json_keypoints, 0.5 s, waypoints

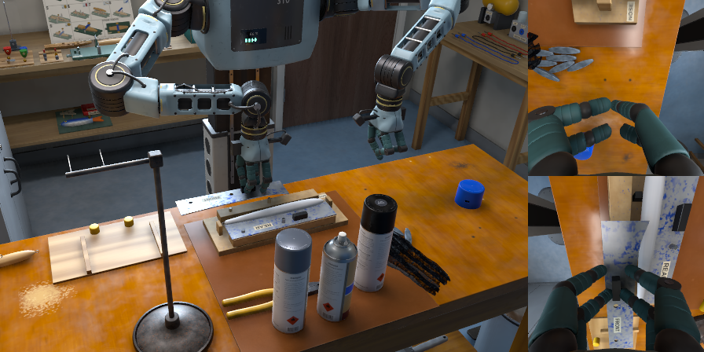R 368 -133 94, 4 -3 -100, 100 0 4, 23, tips 19 -19 131, 19 19 131, -19 12 130, -19 -11 129. L 401 198 130, 0 0 -100, -100 0 0, 0, tips 1 0 132, 19 -13 106, -19 -13 105, -19 13 106. Base. Camera 1375 -523 824, -77 32 -55, 37 93 2
{"right": {"points": [363.6, -129.5, 213.9, 347.1, -133.0, 93.2, 389.8, -133.0, 94.9], "thumb": [18.6, -19.5, 131.3], "index": [18.6, 19.4, 131.3], "middle": [-18.6, 11.8, 129.6], "ring": [-18.6, -11.3, 129.2]}, "left": {"points": [401.0, 197.4, 250.0, 391.0, 197.7, 130.0, 411.0, 197.7, 130.0], "thumb": [1.1, -0.2, 132.3], "index": [18.6, -13.0, 105.8], "middle": [-18.6, -12.8, 105.5], "ring": [-18.6, 12.5, 105.6]}, "base": [0.0, 0.0, 0.000]}

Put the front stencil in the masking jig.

{"right": {"points": [370.0, -36.8, 202.5, 355.5, -40.0, 81.5, 398.1, -40.0, 83.9], "thumb": [18.6, -19.4, 131.3], "index": [18.6, 19.4, 131.4], "middle": [-18.6, -0.9, 123.6], "ring": [-18.6, 1.0, 123.4]}, "left": {"points": [400.9, 198.4, 249.8, 390.9, 198.6, 129.8, 410.9, 198.7, 129.8], "thumb": [0.9, -0.7, 132.1], "index": [18.6, -12.8, 105.6], "middle": [-18.6, -12.8, 106.1], "ring": [-18.6, 12.5, 105.9]}, "base": [-0.1, -0.2, 0.000]}
